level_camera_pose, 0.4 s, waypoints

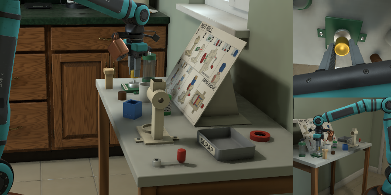R -35 474 1810, 0 100 0, 53 0 -85, 29. Camera 541, 1 30 95, 100 -3 0
R491618703500600500553500415029

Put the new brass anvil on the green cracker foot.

R491620703499600500553500415019
